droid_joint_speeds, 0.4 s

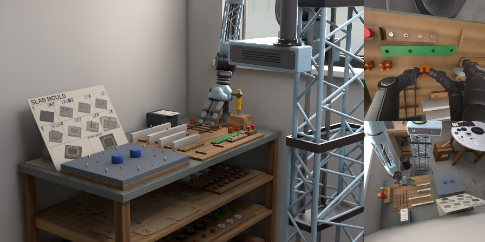R joints 22 63 4 106 15 16 -137, 615 -152 941, -3 15 -99, -21 96 16, 15, tips 0 -20 175, 30 99 175, 0 18 177, -30 104 173. Torso joints 831. Base. Camera -1216 1608 1543, 75 -63 -23, -64 -76 -1

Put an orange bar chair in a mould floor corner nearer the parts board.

[-0.21, -0.09, 0.08, 0.27, 0.04, -0.21, 0.20, 1.00, 0.000, 0.000, 0.000, 0.000, 0.000, 0.000, 0.000, 0.003, 0.002, 0.000, 0.000, 0.000, 0.000, 0.000, 0.000, 0.000]
